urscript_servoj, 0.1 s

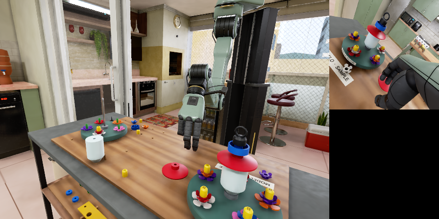R joints -41 9 116 5 -88 -7, 450 368 89, 1 0 -100, 65 76 0, 41, tips 20 27 149, 31 86 150, 8 86 150, -13 48 79. Torso joints 715. Base. Camera 725 826 345, -33 -91 -26, -94 33 3
servoj([-0.7140, 0.1527, 2.0288, 0.0832, -1.5354, -0.1250])
rq_move(165)
set_thumb([0.020, 0.027, 0.149])
set_index([0.031, 0.086, 0.150])
set_middle([0.008, 0.086, 0.150])
set_ring([-0.013, 0.048, 0.079])
set_torso([0.715])
set_base([0.000, 0.000, 0.0000])

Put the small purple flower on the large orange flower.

servoj([-0.8298, 0.1439, 2.0308, 0.0375, -1.5329, -0.0519])
set_thumb([0.020, 0.026, 0.149])
set_base([0.000, 0.000, 0.0002])
